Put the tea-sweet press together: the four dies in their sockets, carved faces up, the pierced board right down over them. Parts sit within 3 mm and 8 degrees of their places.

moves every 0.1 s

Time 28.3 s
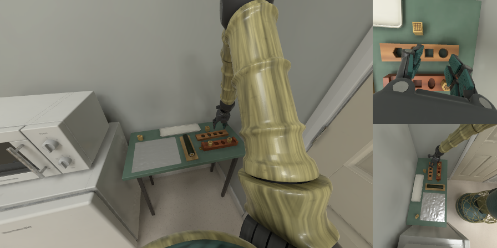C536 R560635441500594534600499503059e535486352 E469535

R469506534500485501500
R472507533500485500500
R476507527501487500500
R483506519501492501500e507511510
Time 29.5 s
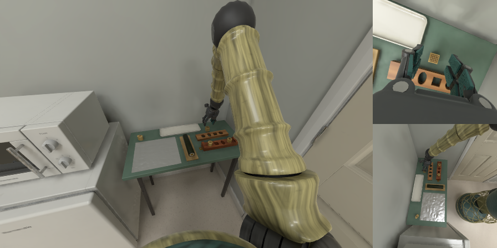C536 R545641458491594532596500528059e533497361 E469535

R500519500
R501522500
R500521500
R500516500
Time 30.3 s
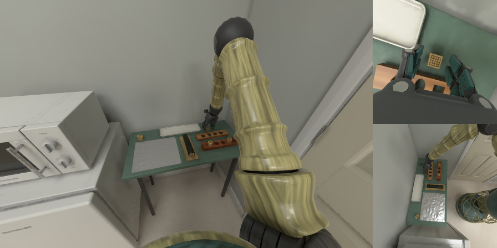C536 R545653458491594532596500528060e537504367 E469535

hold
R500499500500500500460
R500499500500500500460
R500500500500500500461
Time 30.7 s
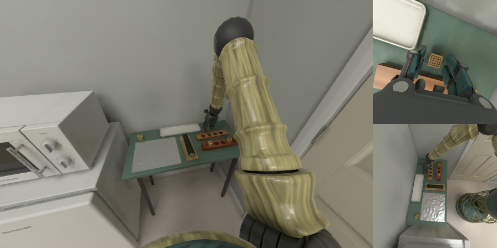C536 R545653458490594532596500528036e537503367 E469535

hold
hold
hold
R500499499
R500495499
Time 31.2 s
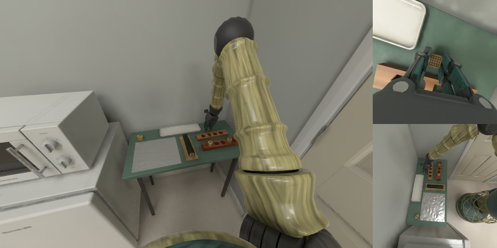C536 R546653458490594532596500528027e537503367 E469535

R500489500
R500480499e498488491
R500473496e496483487
R501469492
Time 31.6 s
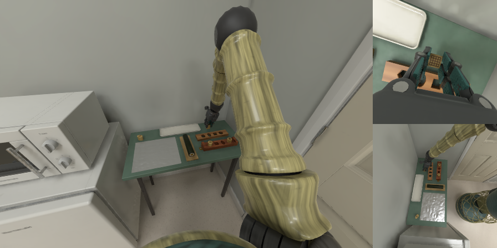C536 R546644457490594533596500528027e536499363 E469535

R502468487
R504471478500501500500
R506475470
R509483462500502500500
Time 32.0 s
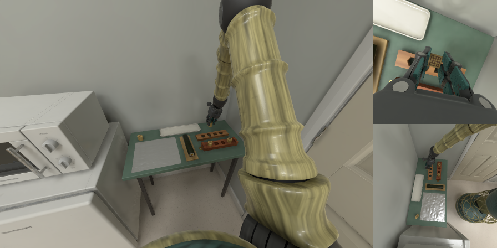C536 R548632446491594533596500527027e536487353 E469535

R510490456
R510496453499502500500
R510501452e525482478
R509508454499501500500e532487483
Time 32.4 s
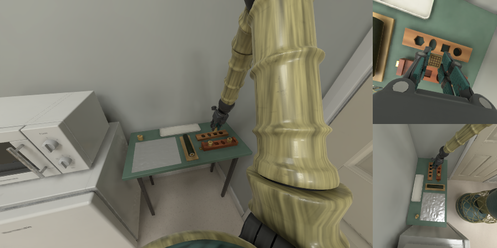C536 R553631426491594533597500524027e545477342 E469535

R509514458499501500500
R507519468500501500500
R504522478500501500500
R502521487
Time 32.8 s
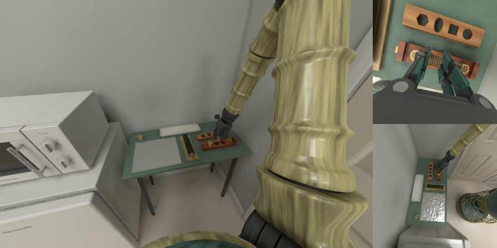C536 R555640413492594533597500523027e561477340 E469535

R500517495
R500510498
R500504499
hold
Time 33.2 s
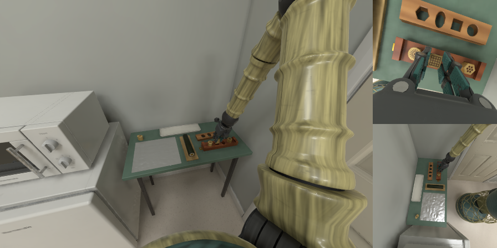C536 R556644413492594533597500523027e566480343 E469535

hold
hold
R500501501
R501503501499500499500
R500506500
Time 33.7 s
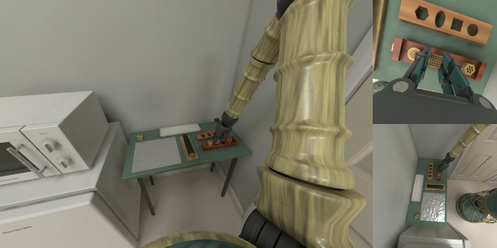C536 R556644413492594533597500523027e565481344 E469535

R499507500
R500507499
R500508499
R500509500
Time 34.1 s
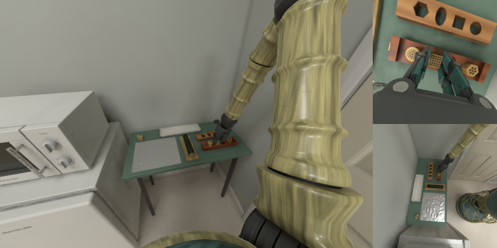C536 R556648413493594532597500523027e567483346 E469535

R500509500
R499505500
hold
hold
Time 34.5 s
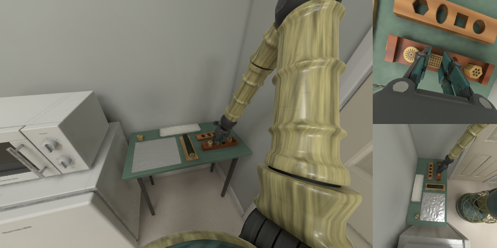C536 R556650413493594533597500523027e569485348 E469535

R500501500500500500510
R500501500500500500508
hold
hold
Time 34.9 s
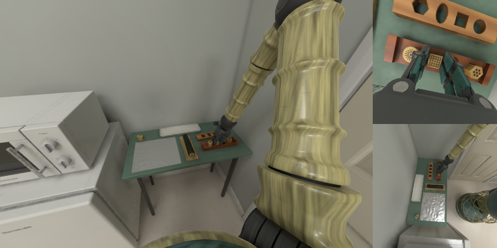C536 R556651413493594532597500523035e569485348 E469535

R500498499
R500494499
R499489500
R497480500
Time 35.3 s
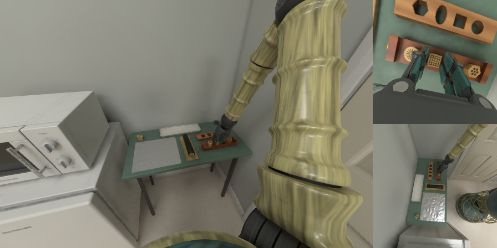C536 R556648413493594533597500523035e567484346 E469535

R494473500500499500500
R485471501500496500500
R474474503500494500522
R463479505500491500500
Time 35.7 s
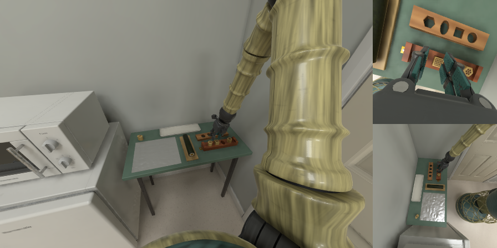C536 R549637414491594532596500528036e554476339 E469535

R455484506500489500500
R450487506500488500500e470496495
R449489507500488500500e473498496
R449490506500488501500e473499496
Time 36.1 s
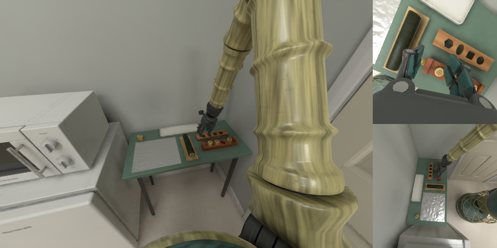C536 R528631416486594530590499544057e539474336 E469535

R449490506500487501500e473500496
R448490507501487501500
R448492507501488501500
R449494507500488501500
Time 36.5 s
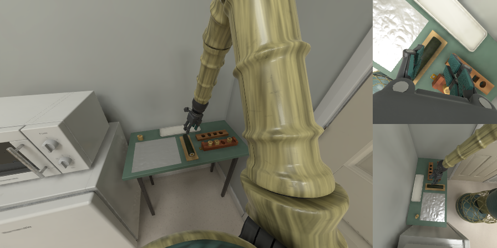C536 R505627419480594527580500560057e526474335 E469535

R448495507500487500500
R448497506500487500500
R448499506500487501500e471510502
R448500507500488501500
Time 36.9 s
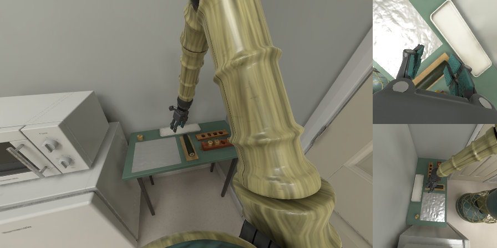C536 R483625422475594523567500575057e513478335 E469535

R448502507500488501500
R448504506501487501500
R449506506501487501500
R449508507500488501500
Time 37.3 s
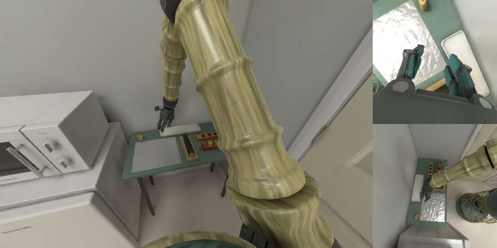C536 R460627425471594518551500586057e500484337 E469535

R448509507500488501500e482520513
R449510507500488501500e476522510
R450510507501488501500e468524505
R449510506501487501500
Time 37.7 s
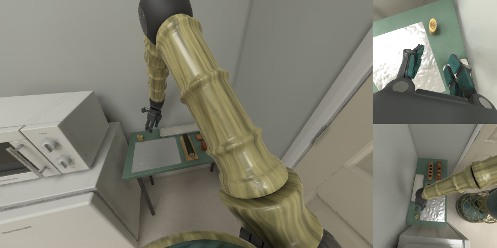C536 R437631428468594512534500594057e488494341 E469535

R450510505500488501500
R456512506500489501500
R462514505501491501500
R474513503501494501500
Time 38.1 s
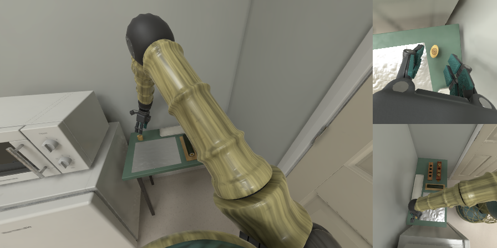C536 R417637430466594506518500598057e478506344 E469535

R486510502500497501500
R496504501
hold
R500499500501500500500
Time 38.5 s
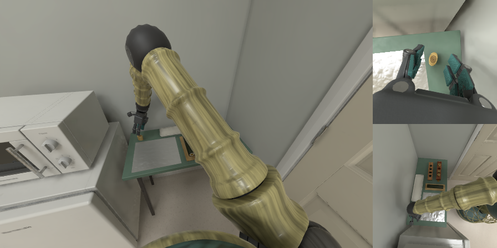C536 R413640431465594505515501599057e477509346 E469535

hold
hold
R500503500500499500500
R500508500
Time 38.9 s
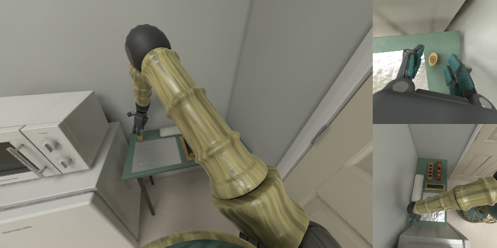C536 R413640431465594505515500599057e477509346 E469535

R500515500500499500500
R501519500500499500500
R501521499500499500500
R500521499500498500500
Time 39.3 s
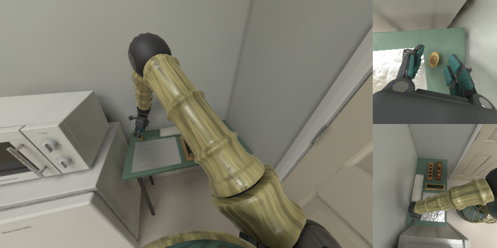C536 R414648431466594505513500599057e476514349 E469535

R500516499e501510508
R500511500e502506506
R500504500e501502503
hold
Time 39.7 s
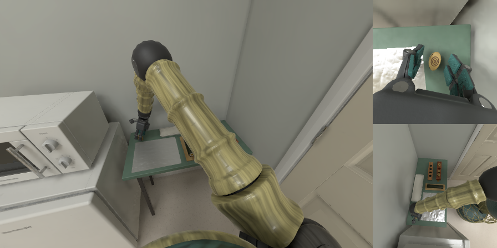C536 R413653431465594504512500599057e476517352 E469535

hold
hold
R500500500500500500460
R500500500500500500460
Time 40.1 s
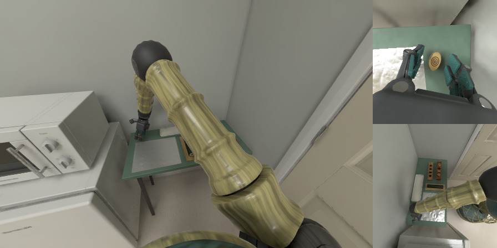C536 R413653431465594504512500599051e476517352 E469535

R500500500500500500460
R500500500500500500473
hold
hold
R500497499
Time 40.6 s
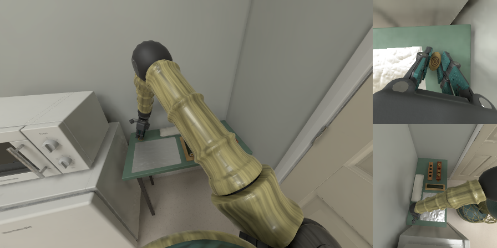C536 R413653431465594504512500599023e476517352 E469535

R500492499
R501483500
R503475500
R507469499500501499500
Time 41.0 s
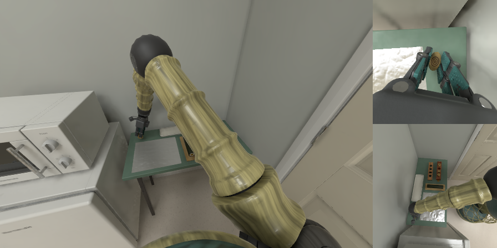C536 R414647431465594504512500599023e477513349 E469535

R512466498500503499500
R520466498500505500500e514473487
R529470497500506500500e520471488
R538476497500508500500
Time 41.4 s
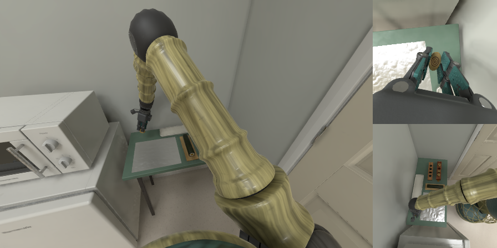C536 R423632430466594507518499598023e482501343 E469535

R545481496500510500500
R548485494499511500500
R551488495499512499500
R552490495500512499500
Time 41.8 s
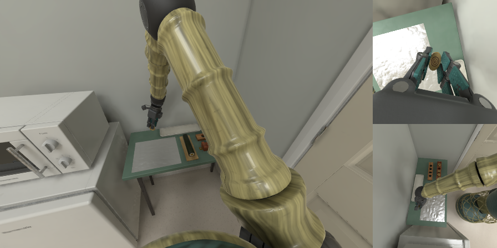C536 R444626428467594512534500594023e492489338 E469535

R552491495500512499500e526479492
R553491494500512500500e527481493
R553493495500512500500e524483492
R552494494499512499500e523485492
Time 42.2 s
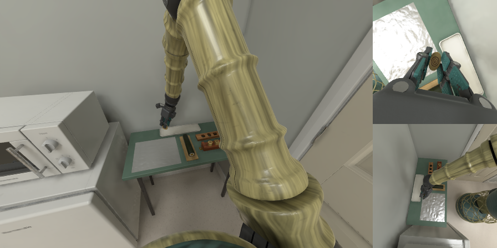C536 R467622426469593518551500586023e505481335 E469535

R552495494499512499500e522486492
R553496495500512499500
R553498495500512499500
R553500495500512500500
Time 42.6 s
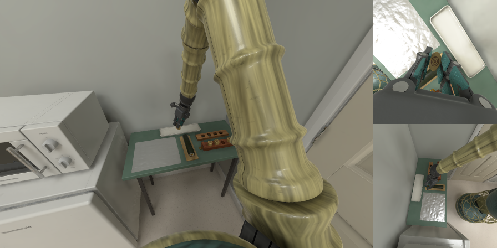C536 R490620423474594523566500575023e515475332 E469535

R553502495500512500500
R553503495500512499500
R552504494500512499500
R552506494500512499500e529497502
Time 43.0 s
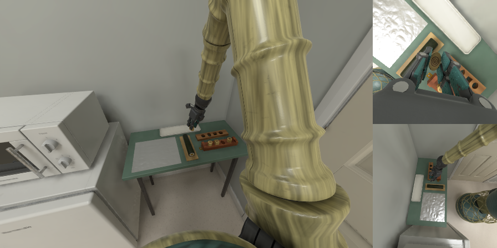C536 R514622421478594528579500562023e528472332 E469535

R553508495500512499500e530498504
R553509495500512500500e528500505
R552509495500512500500e528501504
R552509494500512499500e529502504
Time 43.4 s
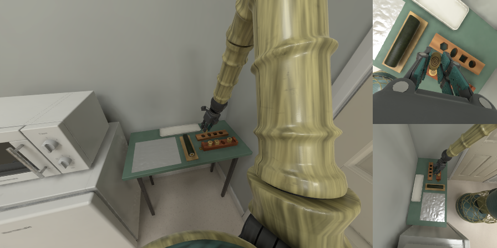C536 R537626419483593531588500547023e542472334 E469535

R552509494500512499500
R550511495500511500500
R546514496500510500500
R539519496500509499500
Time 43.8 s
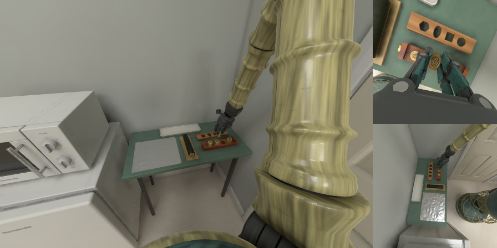C536 R559631417488593534595501531023e557474336 E469535

R528525497500507499500
R517526498500504499500
R508522499
R502515499500501500500
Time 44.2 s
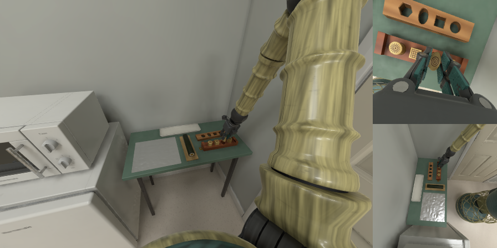C536 R568642416491594534597500525023e570480342 E469535

R499507499
R499502499
hold
hold
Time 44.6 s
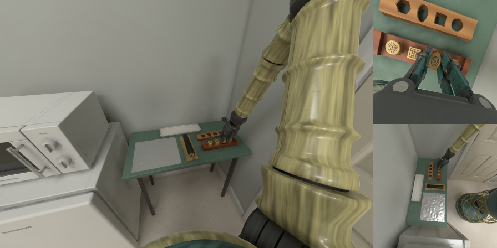C536 R568644415491594534597500524023e573482343 E469535

hold
R499501501
R499503501
R499505500
R500507500
